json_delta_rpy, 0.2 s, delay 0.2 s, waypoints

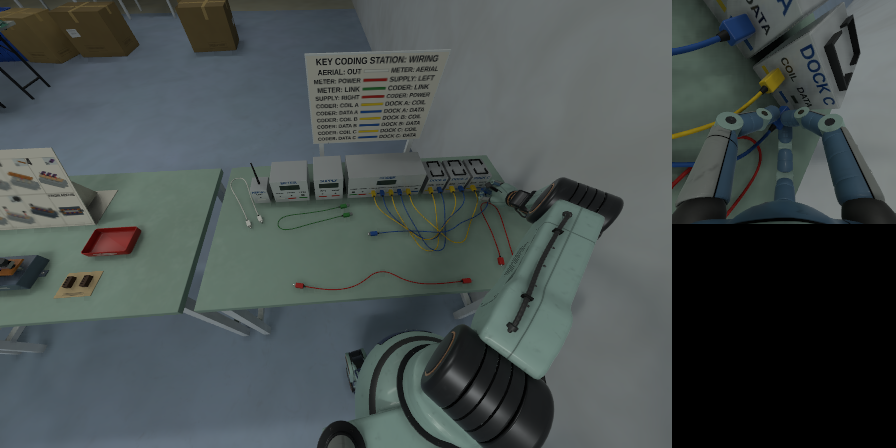R 552 -559 49, 79 -13 -60, 16 -90 40, 7, tips 0 -14 146, 5 2 141, -12 9 147. Base. Head -11 56. Camera 39 196 767, 54 -11 -83, -19 -98 0

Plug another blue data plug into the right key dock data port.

{"arm": {"position": {"x": 8.9, "y": -0.2, "z": 3.9}, "rotation": {"roll": 1.0, "pitch": 6.9, "yaw": 0.6}, "grip": 0.00, "thumb": {"thumb_x": 0.0, "thumb_y": 9.0, "thumb_z": -4.0}, "index": {"index_x": 1.3, "index_y": 1.3, "index_z": 0.8}, "middle": {"middle_x": 8.7, "middle_y": -10.5, "middle_z": -6.0}}, "base": {"forward": 0.3, "left": -0.1, "turn_left": 0.0}}
